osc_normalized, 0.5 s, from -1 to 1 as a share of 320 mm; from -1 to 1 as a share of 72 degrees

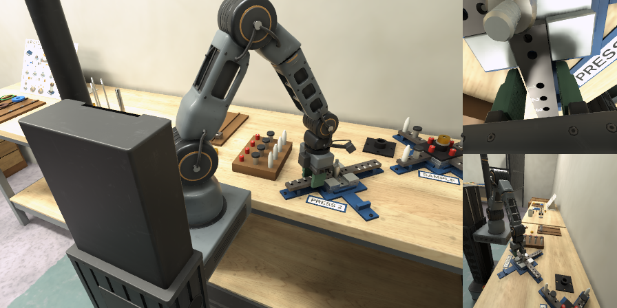R 321 -243 899, 0 0 -100, -70 -72 0, 38. Base. Camera -430 -374 1465, 74 40 -54, 45 -89 -5

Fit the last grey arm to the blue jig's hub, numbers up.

[0.012, 0.049, 0.142, 0.000, 0.000, -0.035, 0.11, 0.000, 0.000, 0.000]
